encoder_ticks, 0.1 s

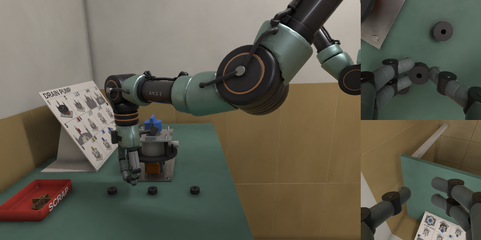R joints 13 -3 132 -3 -112 -146, 506 -232 312, 54 0 -84, -68 58 -44, 24, tips 0 -21 145, 12 20 146, -12 20 146. L joints 21 24 69 23 -90 -24, 515 432 51, 1 1 -100, -97 26 0, 16, tips 0 17 145, 12 -16 146, -12 -17 146. Torso joints 823. Base. Camera -8 730 349, 71 -66 -24, -68 -73 -3
2198,2019,3552,2016,768,385,24,0,-21,145,12,20,146,-12,20,146,2282,2326,2829,2304,1019,1778,16,0,17,145,12,-16,146,-12,-17,146,823,0,0,2048

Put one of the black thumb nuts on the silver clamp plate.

2198,2019,3552,2016,768,385,24,0,-22,145,12,21,146,-12,20,146,2282,2353,2908,2331,942,1860,2,0,6,141,12,-8,144,-12,-8,143,823,0,0,2048
